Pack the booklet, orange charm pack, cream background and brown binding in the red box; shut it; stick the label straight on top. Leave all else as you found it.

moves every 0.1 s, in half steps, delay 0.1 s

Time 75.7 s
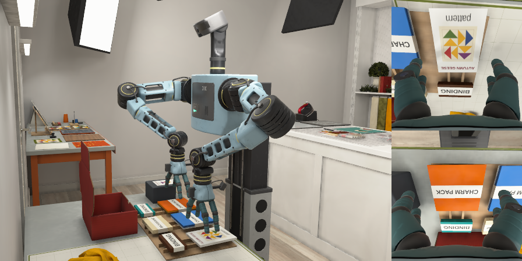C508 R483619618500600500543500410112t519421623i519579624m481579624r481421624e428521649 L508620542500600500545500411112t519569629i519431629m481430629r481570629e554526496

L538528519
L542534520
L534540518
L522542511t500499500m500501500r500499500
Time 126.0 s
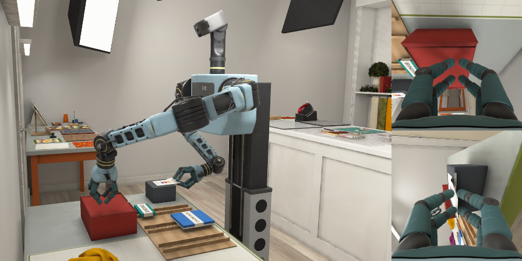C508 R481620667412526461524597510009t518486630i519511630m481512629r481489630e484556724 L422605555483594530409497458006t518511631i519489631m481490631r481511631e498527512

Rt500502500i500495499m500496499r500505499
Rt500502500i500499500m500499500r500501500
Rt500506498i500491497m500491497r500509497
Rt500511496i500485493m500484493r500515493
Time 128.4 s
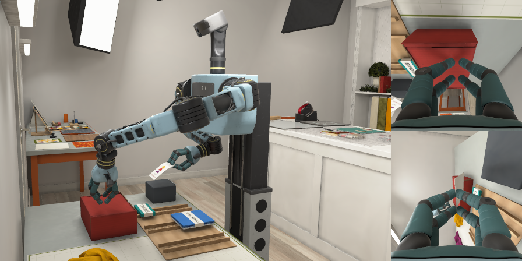C508 R474594638413534463530594514000t518493628i519504628m481505628r481494629e482559721 L422605555483594530409497458006t518511631i519489631m481490631r481511631e498527512

R426496393502498492500
R420496398502498492500
R417494399502498492500
R417494399503498490500
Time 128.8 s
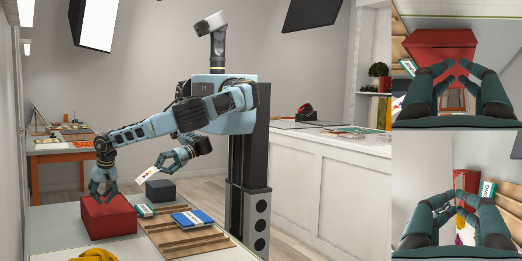C508 R458594617415539463535592516000t518493628i519504628m481505628r481494629e480568711 L422605555483594530409497458006t518511631i519489631m481490631r481511631e498527512

R415494399504496487500e464544419
R417494399506496483500e460540411
R418492397509496480500e460534403
R418492397510498476500e461528395
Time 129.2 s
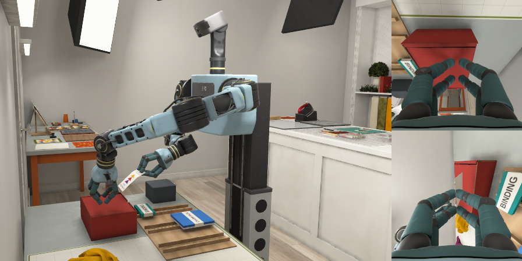C508 R445594601419547464542588520000t518493628i519504628m481505628r481494629e474576695 L422605555483594530409497458006t518511631i519489631m481490631r481511631e498528512

R417492399511498474500
R415498411511498474500
R417504424509498478500
R429508447506498483500
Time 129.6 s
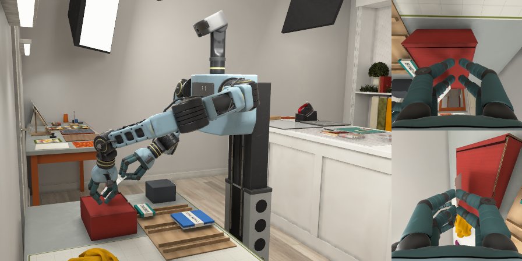C508 R428594583428562468556579527000t518493628i519504628m481505628r481494629e467578677 L422605554483594530409497458006t518511631i519489631m481490631r481511631e498527512

R447508468
R469504486500498494500
hold
R498500499t500511494i500481488r500523485
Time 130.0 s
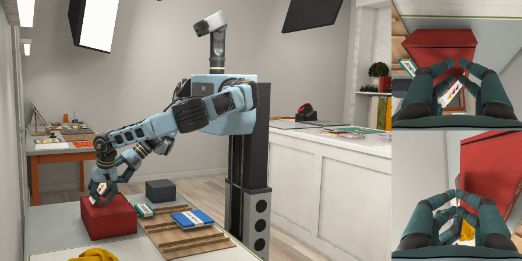C508 R423595580431565467558576527000t518493628i519504628m481505628r481494629e464577673 L422605555483594530409497458006t518511631i519489631m481490631r481511631e498527512

hold
hold
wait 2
R501498503
L502498501
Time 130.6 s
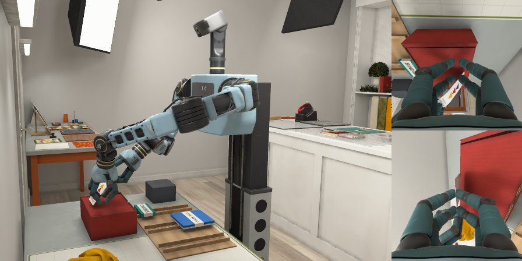C508 R423595580431565467558576527000t518493628i519504628m481505628r481495629e464577673 L422605555483594530409497458006t518511631i519489631m481490631r481511631e498527512

R501500503
R501500503
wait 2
R503514503t500510496i500484491m500483490r500520488
R506530506500498500500t500508496i500485492m500485491r500519489 L501500504
R515540511t500508497i500486493m500486492r500518490 L492502518
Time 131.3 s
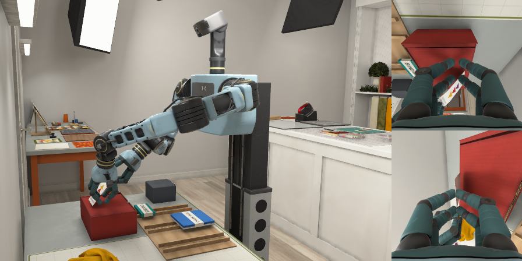C508 R423597581431565467558576528000t518493629i519504628m481505628r481494629e464577674 L422605555483594530409497458006t518511631i519489631m481490631r481511631e498527512

R523544514t500507497i500487493m500487493r500517490 L480504536
R527546515i500488493r500516491 L465506560
R525548513498500499500i500488494m500487493 L455510580e445514566
R518544510t500507497i500489494 L450516589e443516578
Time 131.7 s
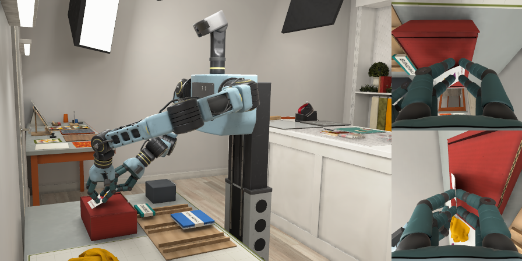C508 R427606583431564466558576528000t518492629i519504628m481506628r481495629e467578677 L416606563484594530409498458006t518511631i519489631m481489631r481511631e492529519

R512538508m500488494r500515492 L453520586499498502500e448518580
R509524505 L467528567e463522568
L482534547e477524551
R504502499 L494532523e489520532
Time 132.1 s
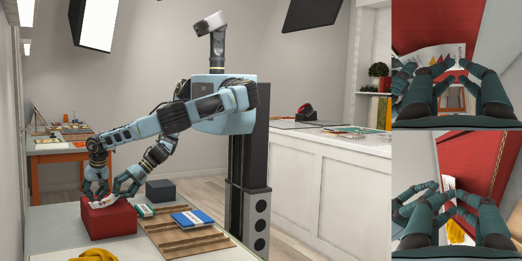C508 R428611584431564466558576527000t518492629i519504628m481506628r481494629e469579679 L409611576484594530410498457006t518511631i519489631m481489631r481511631e485533531

R503500499t500505498i500492496m500491496r500511494 L499526510
Rt500502499i500497498m500497498r500504498 L501516503
Rt500499500i500501500m500501500r500499500 L504514501
Rt500497500i500503500m500503500r500497500
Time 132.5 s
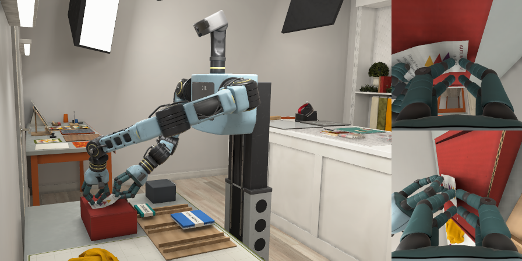C508 R428611584431564466558577527000t518492629i519505629m481507629r481494629e469578679 L409613577483594529410497457005t518511631i519490630m481489631r481511631e484534534

Rt500495500i500504500m500505500r500495500 L502514501i500499501
Rm500504500r500496500
R502498501t500495501i500507501m500506501r500493501
R504498501t500494501i500510501m500510501r500491501 Li500499502
